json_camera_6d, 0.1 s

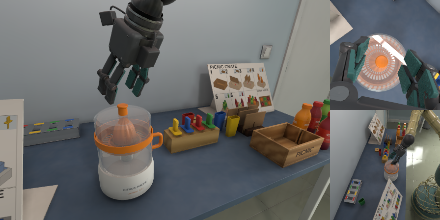R -101 -50 397, -40 66 63, 66 -27 70, 62. Base. Camera 382, 3 -92 -38
{"arm": {"position": [-0.101, -0.050, 0.397], "rotation": [-0.636, -0.700, 0.326, 0.658, -0.272, 0.702], "gripper": 0.062}, "base": [0.000, 0.000, 0.000]}

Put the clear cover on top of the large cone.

{"arm": {"position": [-0.082, -0.074, 0.370], "rotation": [-0.637, -0.699, 0.326, 0.658, -0.272, 0.702], "gripper": 0.079}, "base": [0.000, 0.000, 0.000]}
